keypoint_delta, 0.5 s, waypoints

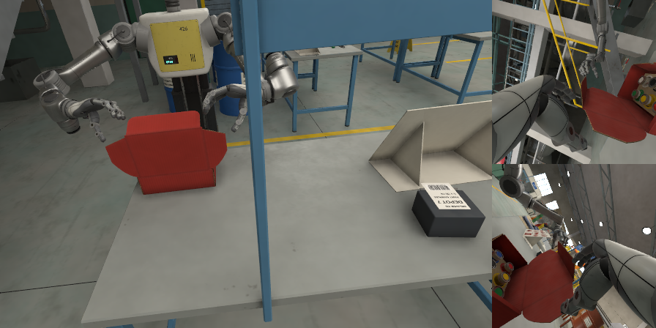R -468 368 853, 61 58 -54, 73 -68 9, 85, tips 10 1 134, 25 102 136, 6 102 136, -11 103 131. L -104 351 819, -57 60 -56, 80 57 -20, 85, tips 10 -1 134, 24 -102 135, 7 -102 135, -11 -103 131. Base. Camera 1409, -4 54 84, 100 8 0

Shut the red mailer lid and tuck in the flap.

R498480411511496496520514555t500500500i500500500r500500500 L472503487498496498505502497t500500500i500500500m500500500
